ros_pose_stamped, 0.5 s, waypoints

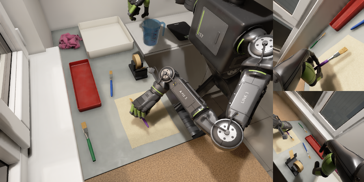R 355 -184 303, 9 2 -100, 94 33 9, 20, tips 17 22 106, 17 72 108, 6 43 74, -10 40 66, -22 39 59. L 464 140 39, 15 21 -97, -98 -9 -18, 0, tips 18 -34 106, 19 -55 108, 7 -44 65, -10 -42 58, -21 -40 53. Base. Camera 638 548 743, -23 -60 -77, -94 35 1
right_pose: {position: {x: 0.3553, y: -0.1840, z: 0.3031}, orientation: {x: 0.576, y: 0.816, z: 0.035, w: 0.029}}
right_gripper: {position: 0.0201}
right_thumb: {thumb_x: 0.0166, thumb_y: 0.0224, thumb_z: 0.1064}
right_index: {index_x: 0.0169, index_y: 0.0716, index_z: 0.1077}
right_middle: {middle_x: 0.0061, middle_y: 0.0433, middle_z: 0.0739}
right_ring: {ring_x: -0.0102, ring_y: 0.0403, ring_z: 0.0659}
right_little: {little_x: -0.0217, little_y: 0.0392, little_z: 0.0595}
left_pose: {position: {x: 0.4644, y: 0.1400, z: 0.0385}, orientation: {x: -0.739, y: 0.661, z: 0.014, w: 0.131}}
left_gripper: {position: 0.0003}
left_thumb: {thumb_x: 0.0177, thumb_y: -0.0343, thumb_z: 0.1061}
left_index: {index_x: 0.0192, index_y: -0.0552, index_z: 0.1076}
left_middle: {middle_x: 0.0068, middle_y: -0.0442, middle_z: 0.0654}
left_ring: {ring_x: -0.0097, ring_y: -0.0420, ring_z: 0.0582}
left_little: {little_x: -0.0214, little_y: -0.0405, little_z: 0.0529}
base: {forward: 0.0000, left: 0.0000, turn_left: 0.000}

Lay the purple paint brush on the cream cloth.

right_gripper: {position: 0.0200}
right_thumb: {thumb_x: 0.0167, thumb_y: 0.0221, thumb_z: 0.1065}
right_index: {index_x: 0.0163, index_y: 0.0711, index_z: 0.1081}
right_middle: {middle_x: 0.0061, middle_y: 0.0433, middle_z: 0.0740}
right_ring: {ring_x: -0.0102, ring_y: 0.0403, ring_z: 0.0660}
right_little: {little_x: -0.0215, little_y: 0.0392, little_z: 0.0595}
left_pose: {position: {x: 0.4658, y: 0.1406, z: 0.0124}, orientation: {x: -0.754, y: 0.643, z: 0.018, w: 0.131}}
left_gripper: {position: 0.0000}
left_thumb: {thumb_x: 0.0167, thumb_y: -0.0353, thumb_z: 0.1062}
left_index: {index_x: 0.0197, index_y: -0.0521, index_z: 0.1055}
left_middle: {middle_x: 0.0068, middle_y: -0.0443, middle_z: 0.0656}
left_ring: {ring_x: -0.0097, ring_y: -0.0421, ring_z: 0.0588}
left_little: {little_x: -0.0211, little_y: -0.0409, little_z: 0.0526}
base: {forward: -0.0002, left: 0.0002, turn_left: 0.000}
